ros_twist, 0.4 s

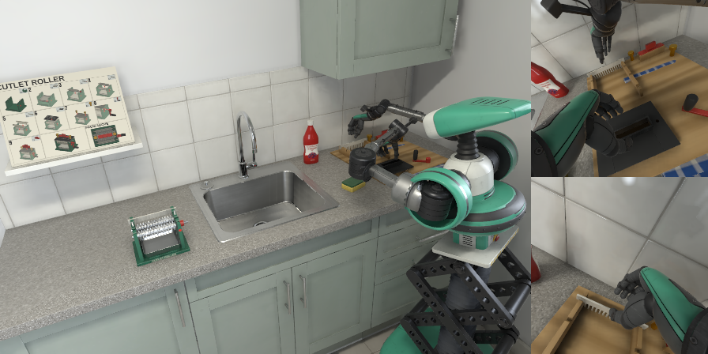R 743 -326 1011, 20 26 -95, 95 -28 13, 27, tips 15 26 124, 21 68 125, 4 68 126, -12 69 122, -27 70 109. L 473 -242 1001, -8 -30 -95, -96 27 0, 49, tips 15 -15 124, 21 -78 125, 4 -79 126, -12 -80 122, -27 -81 109. Base. Camera -376 1288 1805, 66 -58 -47, -68 -73 -7

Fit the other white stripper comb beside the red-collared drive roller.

right_twist: {linear: {x: -0.005, y: -0.005, z: -0.041}, angular: {x: 0.00, y: -0.01, z: -0.01}}
right_gripper: {position: 0.016}
right_thumb: {thumb_x: -0.001, thumb_y: 0.016, thumb_z: -0.001}
right_index: {index_x: 0.000, index_y: -0.014, index_z: -0.001}
right_middle: {middle_x: 0.000, middle_y: -0.014, middle_z: -0.001}
right_ring: {ring_x: 0.000, ring_y: -0.012, ring_z: 0.000}
right_little: {little_x: 0.000, little_y: -0.012, little_z: 0.000}
left_twist: {linear: {x: -0.004, y: -0.002, z: -0.042}, angular: {x: 0.01, y: 0.00, z: -0.01}}
left_gripper: {position: 0.040}
left_thumb: {thumb_x: 0.000, thumb_y: -0.013, thumb_z: 0.000}
left_index: {index_x: 0.000, index_y: 0.013, index_z: 0.000}
left_middle: {middle_x: 0.000, middle_y: 0.013, middle_z: 0.000}
left_ring: {ring_x: 0.000, ring_y: 0.012, ring_z: 0.000}
left_little: {little_x: 0.000, little_y: 0.012, little_z: 0.000}
cmd_vel: {linear: {x: 0.000, y: 0.000}, angular: {z: 0.000}}
